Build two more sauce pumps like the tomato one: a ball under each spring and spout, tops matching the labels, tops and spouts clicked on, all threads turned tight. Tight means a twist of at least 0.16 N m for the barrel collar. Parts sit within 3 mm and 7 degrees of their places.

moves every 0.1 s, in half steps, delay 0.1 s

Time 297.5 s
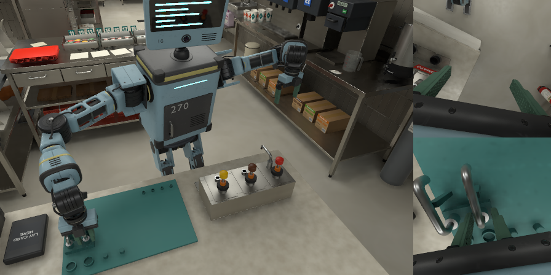C537 R399720386500600500594500534033e364647453 L596656531500600500585500553110e605627604

R500500500500500500467
hold
hold
hold
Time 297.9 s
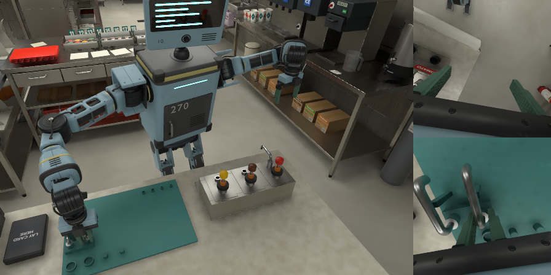C537 R399720386500600500594500534022e364647453 L596656531500600500585500553110e605627604

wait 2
R500476500
R504450501
R524434511
R545430522
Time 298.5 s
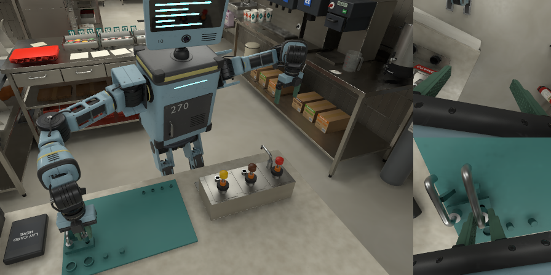C537 R401711387500600500594500534022e363645454 L596656531500600500585500553110e605627604

R566434530
R578444536
R584450538
R586454539
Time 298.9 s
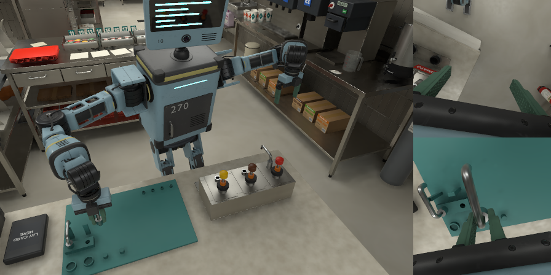C537 R417698394500600499594501534022e365644452 L596656531500600500585500553110e605627604

R588458540
R589462542e535488472
R589464542
R590464540
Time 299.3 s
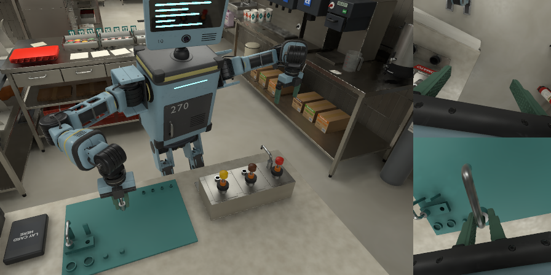C537 R436689403500600499594501534022e372642446 L596656531500600500585500553110e605627604

R592466541
R591468543
R591470543
R593472544e568484469
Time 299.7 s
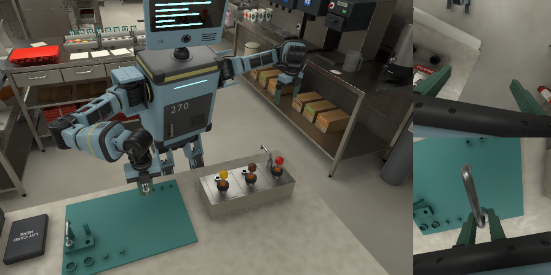C537 R456682413500600499594500534022e385641439 L596656531500600500585500553110e605627604

R593474544e571482472
R593474542e577486474
R593476542e582486478
R593480544e584488483
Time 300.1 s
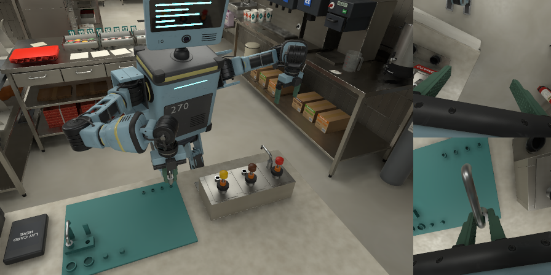C537 R477677422500600500594500534022e402637433 L596656531500600500585500553110e605628603

R593480544e587486488
R595484544e589486493
R595488544e592488499
R595488544e592488505
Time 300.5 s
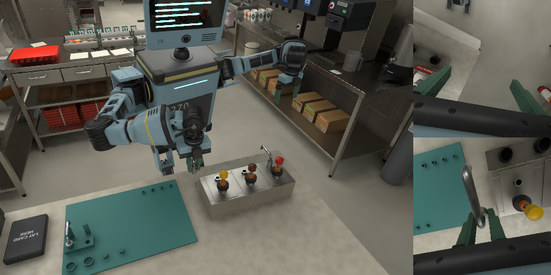C537 R498673432500600500594500534022e422634432 L596656531500600500585500553110e605627604

R595494544e594490510
R595498544
R595504544
R595510544
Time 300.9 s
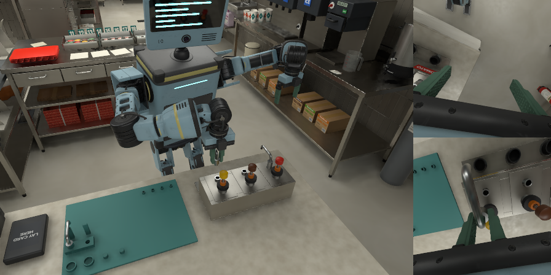C537 R518673442500600500594500534022e443633435 L596656531500600500585500553110e605627604

R592522541
R586536539
R569550533e562518528
R550558522e543522522
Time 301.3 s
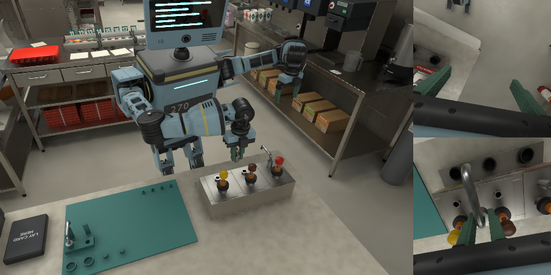C537 R537680451499600500594501534022e460635442 L596656531500600500585500553110e605627603

R526550511e521522512
R509536503
R502522501
R500512500
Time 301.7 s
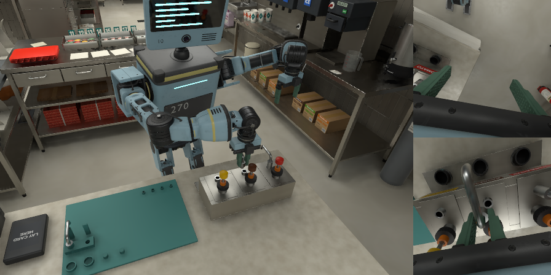C537 R540689453500600500594500534022e463639444 L596656531500600500585500553110e605627604

R500504500
hold
hold
hold
R509506503
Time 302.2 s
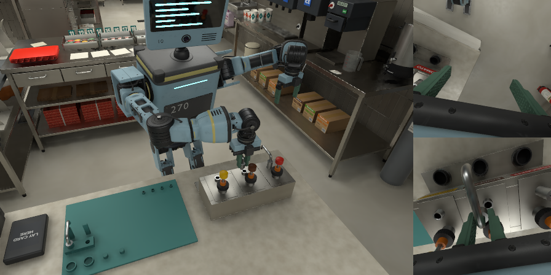C537 R540689453500600500594500534022e463640444 L596656531500600500585500553110e605627604

R519516507
R519524507
R509524503
R504522501
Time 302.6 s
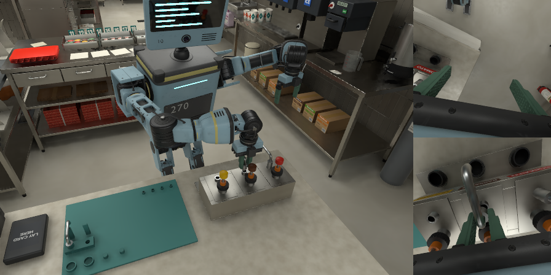C537 R544693454500600500594500534022e466642446 L596656531500600500585500553110e605627604

R500520500
R500516500
R500514500
R500520500
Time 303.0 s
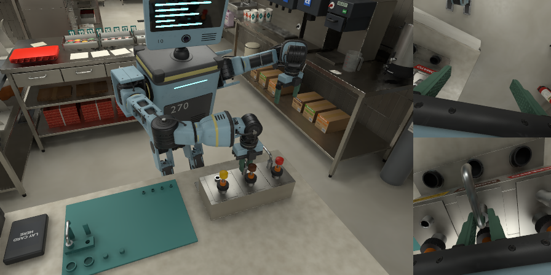C537 R544696454501600499594500534022e466643446 L596656531500600500585500553110e605627604

R500524500
hold
hold
R500510500
R500500500
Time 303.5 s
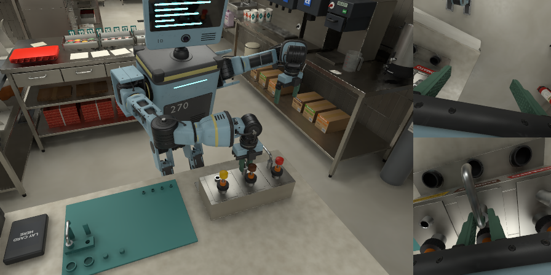C537 R544696454501600499594500534022e466644446 L596656531500600500585500553110e605627603

R500498500
hold
hold
hold
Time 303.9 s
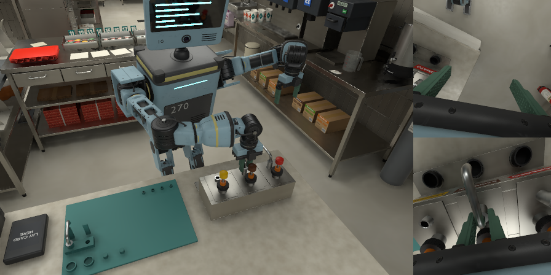C537 R544696454500600500594500534022e466644446 L596656531500600500585500553110e605627604

R500498500500500500517
hold
hold
hold
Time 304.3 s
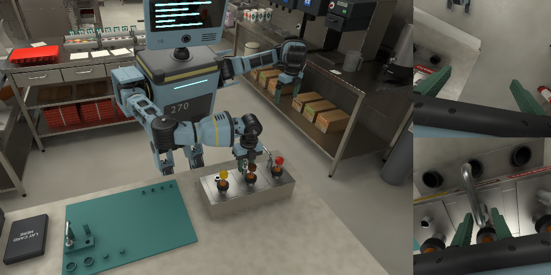C537 R544696454501600499594500534039e466643446 L596656531500600500585500553110e605627604

R500498500
R500482500
R500464500
R500444500
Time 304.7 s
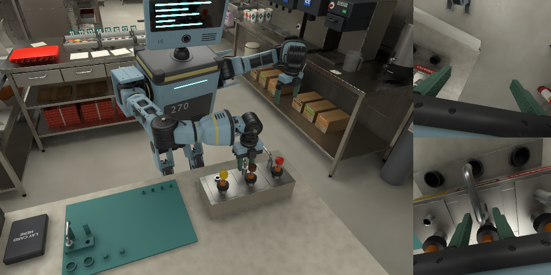C537 R544692454500600499594500534039e466641446 L596656531500600500585500553110e605627604

R496432499e500458500
R474426489e481454489
R449428478
R425446467
